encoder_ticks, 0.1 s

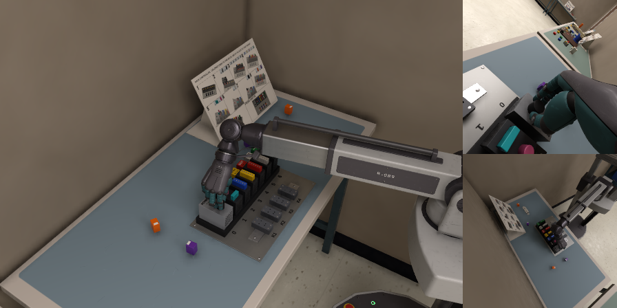R joints 7 88 171 37 -85 -88, 703 31 114, 0 -1 -100, 20 98 -1, 18, tips 15 31 122, 24 65 123, 6 64 123, -9 31 77, -18 32 69. Torso joints 698. Base. Camera 448 968 1142, 18 -74 -65, -97 -24 1
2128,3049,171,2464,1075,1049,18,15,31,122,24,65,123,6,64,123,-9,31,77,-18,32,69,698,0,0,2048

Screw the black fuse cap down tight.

2127,3047,149,2454,1152,1150,3,18,54,112,22,52,120,5,52,118,-9,30,73,-16,31,65,698,0,0,2048
